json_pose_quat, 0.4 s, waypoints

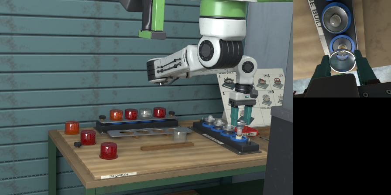R 528 -259 113, 0 0 -100, 0 -100 0, 49. Base. Camera -745 737 511, 89 -41 -20, -41 -91 5
{"arm": {"position": [0.528, -0.259, 0.113], "rotation": [0.000, -1.000, 0.002, -0.001], "gripper": 0.049}, "base": [0.000, 0.000, 0.000]}

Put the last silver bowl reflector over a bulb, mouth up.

{"arm": {"position": [0.528, -0.259, 0.083], "gripper": 0.045}}
